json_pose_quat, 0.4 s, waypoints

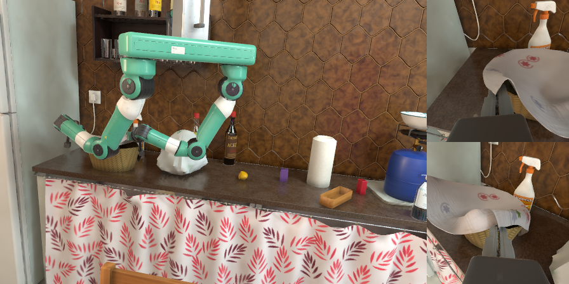R 356 141 210, 94 1 -34, 1 -100 0, 2. L 499 348 212, 84 -37 -41, -41 -91 0, 2. Base. Camera -1150 503 602, 85 -47 -25, -47 -88 7
{"right": {"position": [0.356, 0.141, 0.210], "rotation": [0.004, -0.820, -0.003, -0.573], "gripper": 0.002}, "left": {"position": [0.499, 0.348, 0.212], "rotation": [0.112, 0.820, -0.176, 0.533], "gripper": 0.002}, "base": [0.000, 0.000, 0.000]}

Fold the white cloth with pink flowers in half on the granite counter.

{"right": {"position": [0.356, 0.141, 0.253], "rotation": [0.004, -0.819, -0.003, -0.573], "gripper": 0.001}, "left": {"position": [0.499, 0.348, 0.254], "rotation": [0.112, 0.820, -0.175, 0.534], "gripper": 0.000}, "base": [0.000, 0.000, -0.001]}
